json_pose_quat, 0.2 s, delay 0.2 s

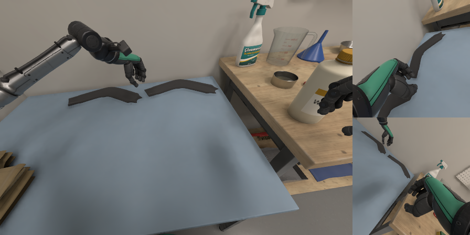R 411 -213 1032, 22 15 -96, 79 55 26, 30, tips 15 24 124, 21 69 125, 4 69 125, -13 70 122, -28 72 109. L 607 293 949, 8 -2 -100, -97 22 -8, 22, tips 15 -29 123, 21 -65 125, 4 -67 125, -13 -68 121, -28 -71 109. Base. Head 14 33. Camera 180 21 1217, 68 20 -71, 24 -97 -5
{"right": {"position": [0.411, -0.213, 1.032], "rotation": [0.060, 0.460, 0.878, 0.119], "gripper": 0.030, "thumb": [0.015, 0.024, 0.124], "index": [0.021, 0.069, 0.125], "middle": [0.004, 0.069, 0.125], "ring": [-0.013, 0.070, 0.122], "little": [-0.028, 0.072, 0.109]}, "left": {"position": [0.607, 0.293, 0.949], "rotation": [0.023, -0.623, 0.781, -0.033], "gripper": 0.022, "thumb": [0.015, -0.029, 0.123], "index": [0.021, -0.065, 0.125], "middle": [0.004, -0.067, 0.125], "ring": [-0.013, -0.068, 0.121], "little": [-0.028, -0.071, 0.109]}, "base": [0.000, 0.000, 0.000], "head": [0.244, 0.574]}

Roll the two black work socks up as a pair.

{"right": {"middle": [0.004, 0.070, 0.125], "little": [-0.027, 0.073, 0.109]}, "left": {"position": [0.634, 0.350, 0.913], "rotation": [0.014, -0.616, 0.787, -0.015], "gripper": 0.026, "thumb": [0.015, -0.027, 0.124], "index": [0.021, -0.067, 0.125], "middle": [0.005, -0.068, 0.125], "ring": [-0.012, -0.069, 0.121], "little": [-0.028, -0.070, 0.109]}}
